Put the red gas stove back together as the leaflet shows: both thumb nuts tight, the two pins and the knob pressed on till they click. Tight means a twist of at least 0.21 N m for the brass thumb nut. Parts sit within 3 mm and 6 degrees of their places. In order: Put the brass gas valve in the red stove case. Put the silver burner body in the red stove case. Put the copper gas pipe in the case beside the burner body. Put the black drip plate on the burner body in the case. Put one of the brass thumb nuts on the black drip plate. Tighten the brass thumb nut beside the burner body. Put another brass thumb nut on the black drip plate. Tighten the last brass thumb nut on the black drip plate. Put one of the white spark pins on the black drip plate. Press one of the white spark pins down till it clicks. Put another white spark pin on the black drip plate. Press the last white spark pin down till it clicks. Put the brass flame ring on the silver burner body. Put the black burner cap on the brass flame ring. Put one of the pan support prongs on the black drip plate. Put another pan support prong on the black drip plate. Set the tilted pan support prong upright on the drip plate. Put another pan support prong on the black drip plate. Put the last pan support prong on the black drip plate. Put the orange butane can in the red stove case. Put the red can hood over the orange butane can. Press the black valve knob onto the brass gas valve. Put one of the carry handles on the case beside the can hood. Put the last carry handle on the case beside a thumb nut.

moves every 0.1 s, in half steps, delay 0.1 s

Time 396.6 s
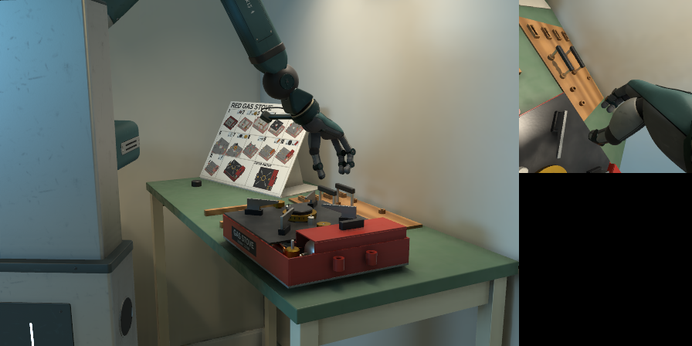C511 R539555549516598486580495559051t515513625i521580625m504580625e464431518

R481500610509490505500
R478500608507490504500
R474498607507490504500
R468500605509490505500
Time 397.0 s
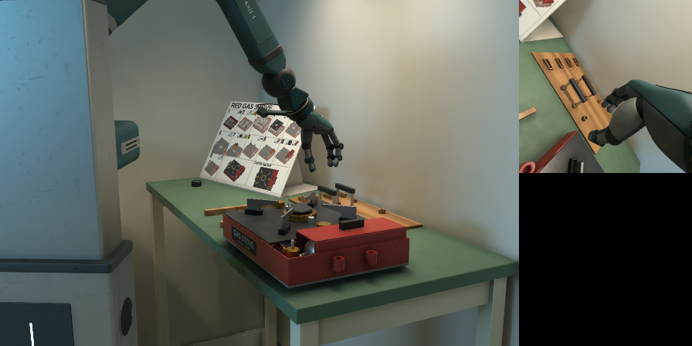C511 R536555572513599493576495565052t515513625i521580625m504580625e463434528

R462500605509490505500
R456500604506490506500
R453500600506490506500
R450498597506492506500
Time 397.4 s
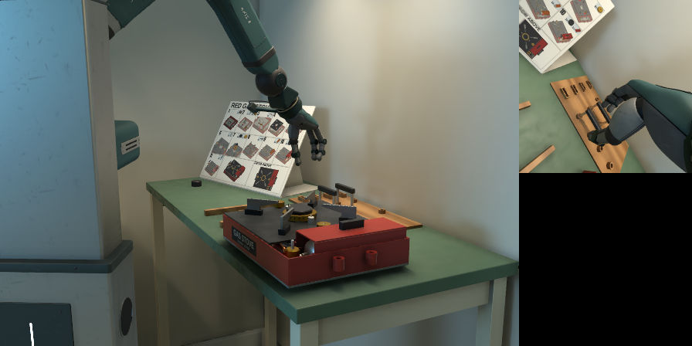C511 R527555594509600498571495570052t515513625i521580625m504580625e460437537

R444500595506492506500
R441500592506490506500
R436498589506490506500
R432500587506490506500
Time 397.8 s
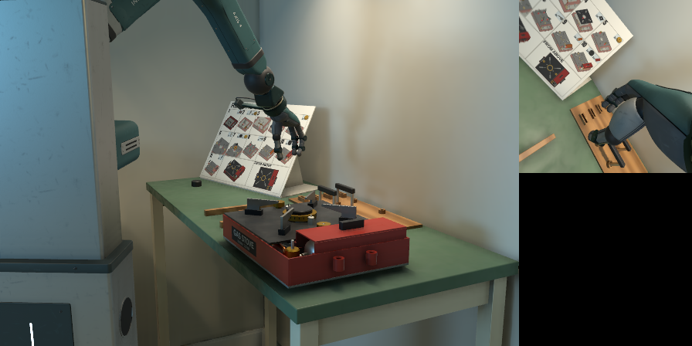C511 R515555614504600503566495575052t515513625i521580625m504580625e455440545

R429500584504490506500
R426500581504490506500
R422500578504490506500
R420500577504490508500
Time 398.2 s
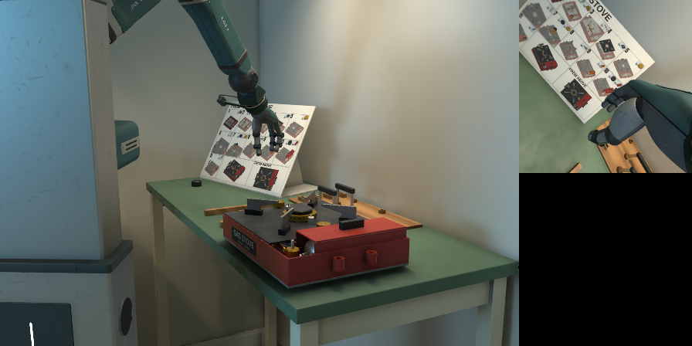C511 R502555630500600506561495579052t515513625i521580625m504580625e451442550

R420500577504492508500
R420500577504492508500
R422498578504492508500
R422498578502492507500
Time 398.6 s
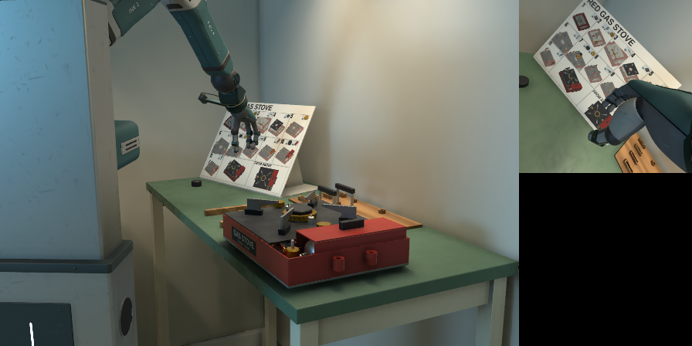C511 R482555648493599508555497583052t515513625i521580625m504580625e443447559

R421500575503492505500
R421502575504492506500
R421500575504494508500
R421502575502494507500
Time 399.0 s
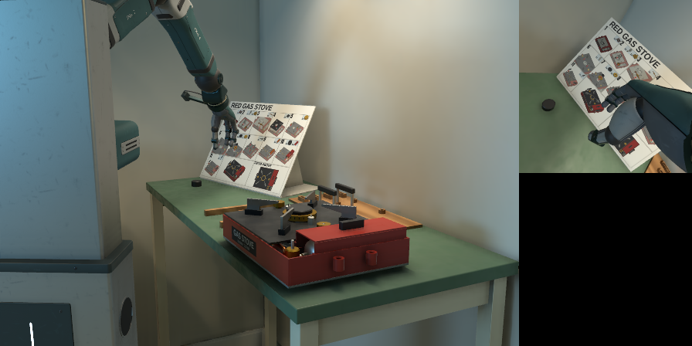C511 R466555665488599509550498586052t515513625i521580625m504580625e436453567

R426518573502494507500
R435542565503496505500
R451566547503496505500
R473586525
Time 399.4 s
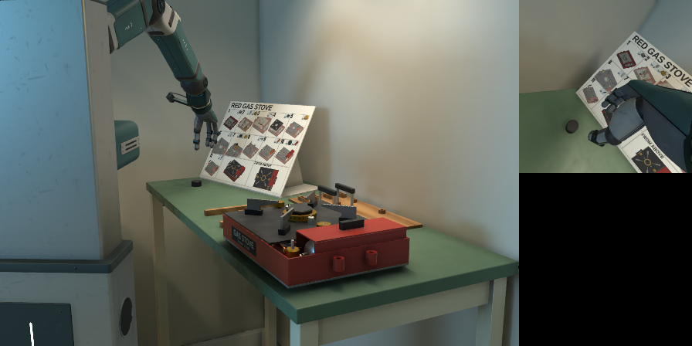C511 R450561679483598509547500588052t515513625i521580625m504581625e431467575

R488584511
R497566503
R500540500
R501518498
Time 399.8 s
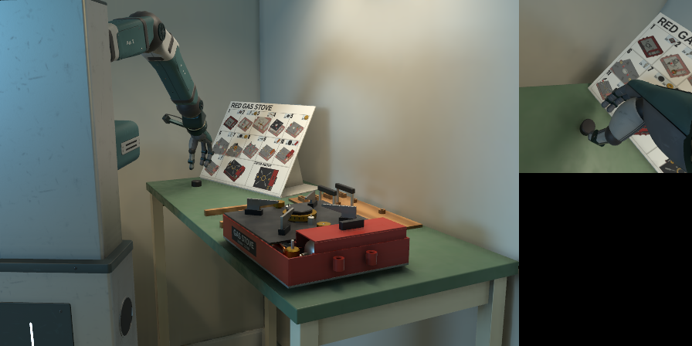C511 R448577682482598509547500589052t515513625i521580625m504581625e431478578

hold
hold
hold
R499514502
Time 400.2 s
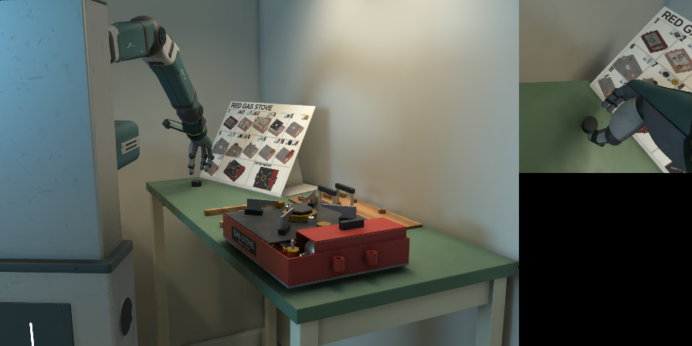C511 R448578682482598510547500588052t515513625i521580625m504581625e431478578

R497530503
R494538504
R492536504
R493532502
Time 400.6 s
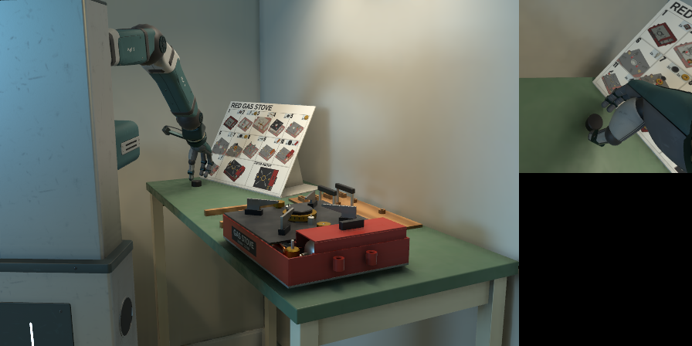C511 R447585682482598509546500589052t515513625i521580625m504581625e431485579

R495526503500500500500
R497516501
hold
hold
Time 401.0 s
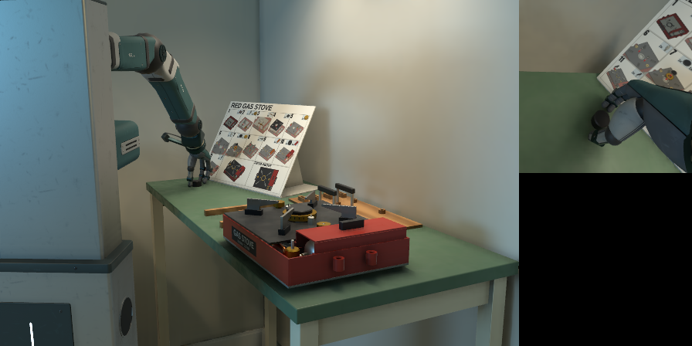C511 R446589683482598509546500589052t515513625i521580625m504581625e430488580

Rt500505500i500495500m500495500
hold
Rt500505500i500495500m500495500
Rt500505500i500495500m500495500
Rt500504500i500495500m500495500
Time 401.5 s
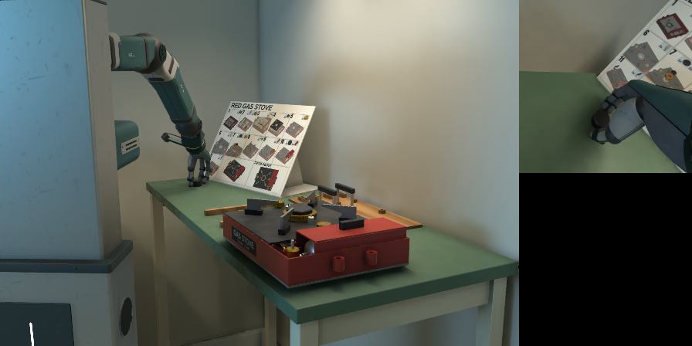C511 R446589683482598510546500589043t515517625i521576625m504576625e430488580

Rt500504500i500495500m500495500
Rt500505500i500495500m500495500
Rt500505500i500495500m500495500
Rt500505500i500495500m500495500
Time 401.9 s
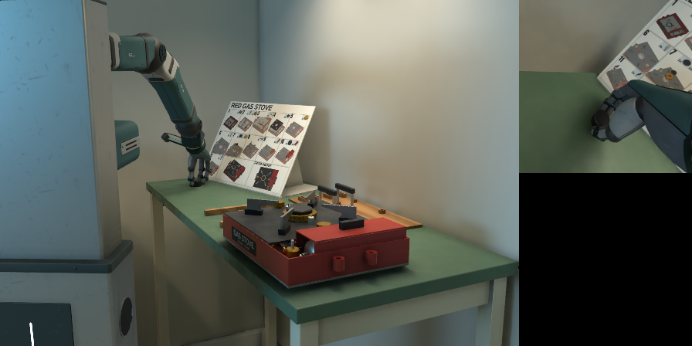C511 R446589683482598509546500589031t515523625i521569626m504569625e430488580

Rt500500499i500500499m500495500
Rt500507498i500496499m500499499
Rt501514497i500493498m500498499
Rt501519496i500489498m500497498
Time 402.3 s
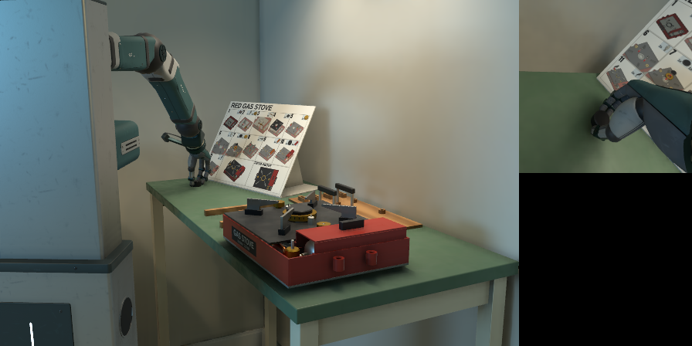C511 R446589683482598510546500589029t515523624i521568625m504566626e430488580

Rt501517496m500495498
Ri499489497
Rt501515496m500494498
hold
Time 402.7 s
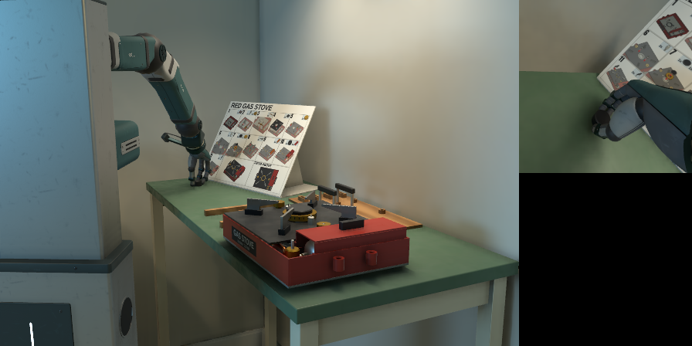C511 R446589683482598509546500589027t515526624i522567626m504567625e430488580

R500496500t502518495i499487496m500493498
R500476500t503524492i499483495m501492497
R502458492t503525492m501492497
R517462459500504500500t502526492i499482494m501491497
